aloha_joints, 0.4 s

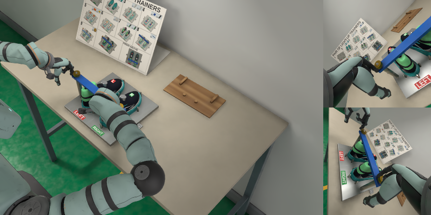R joints 112 61 -78 114 102 -72 68, 509 -45 156, 0 0 -100, 81 59 0, 43, tips 13 2 104, 13 80 105, 5 37 62. L joints 84 76 -46 125 106 -113 109, 505 218 156, 0 0 -100, -99 -11 0, 37, tips 13 -3 105, 12 -69 105, 5 -37 62. Torso joints 163. Base. Camera 19 -735 1195, 47 43 -77, 69 -73 1
[1.466, 1.329, -0.800, 2.181, 1.843, -1.964, 1.898, 0.46, 0.013, -0.003, 0.105, 0.012, -0.069, 0.105, 0.005, -0.037, 0.062, 1.962, 1.072, -1.356, 1.990, 1.779, -1.259, 1.188, 0.54, 0.013, 0.002, 0.104, 0.013, 0.080, 0.105, 0.005, 0.037, 0.062, 0.163, 0.000, 0.000, 0.000]

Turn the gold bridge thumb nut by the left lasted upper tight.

[1.466, 1.319, -0.803, 2.166, 1.839, -1.964, 1.889, 0.61, 0.013, -0.003, 0.105, 0.015, -0.094, 0.101, 0.005, -0.037, 0.062, 1.960, 1.072, -1.356, 1.985, 1.778, -1.258, 1.185, 0.53, 0.013, 0.003, 0.104, 0.011, 0.080, 0.104, 0.005, 0.037, 0.062, 0.163, 0.000, 0.000, 0.000]
